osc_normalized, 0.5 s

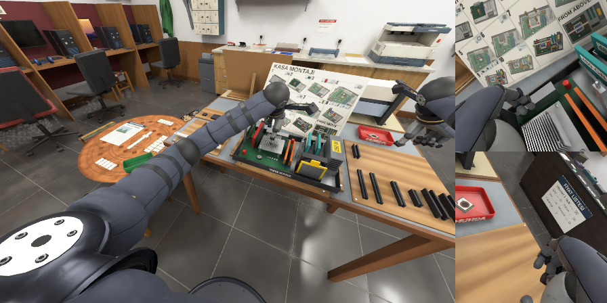R 747 -343 921, 0 1 -100, 56 -83 0, 25, tips 17 19 106, 16 75 108, 6 44 74, -10 40 66, -21 39 60. L 658 84 892, -1 0 -100, -100 -2 1, 75, tips 15 -2 124, 24 -91 125, 7 -92 125, -10 -40 66, -21 -39 59. Base. Camera 125 36 1261, 66 32 -68, 44 -90 0

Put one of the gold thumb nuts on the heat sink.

[0.000, 0.000, 0.000, 0.000, 0.000, 0.000, 0.47, 0.000, 0.000, 0.000, 0.000, 0.000, 0.000, 0.000, 0.000, 0.000, 0.000, 0.000, 0.000, 0.000, 0.000, 0.000, -0.058, 0.243, 0.212, 0.000, 0.000, 0.000, -0.55, 0.000, 0.000, 0.000, 0.000, 0.000, 0.000, 0.000, 0.000, 0.000, 0.000, 0.000, 0.000, 0.000, 0.000, 0.000, 0.000, 0.000, 0.000]
